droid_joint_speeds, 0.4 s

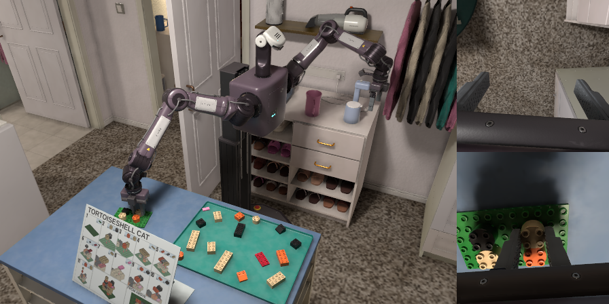R joints 53 135 -129 77 -27 36 112, -172 -680 869, 0 -2 -100, 92 38 -1, 30. L joints -30 147 32 89 -78 47 126, 492 323 1138, 0 0 -100, 0 100 0, 110. Torso joints 709. Base. Camera 882 -1459 2036, -48 67 -57, 82 57 -3

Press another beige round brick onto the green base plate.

[0.07, -0.04, -0.06, -0.04, 0.01, -0.02, 0.00, 1.00, 0.01, 0.00, 0.01, 0.01, 0.00, 0.00, 0.01, 0.00, -0.001, 0.000, 0.000, 0.000]
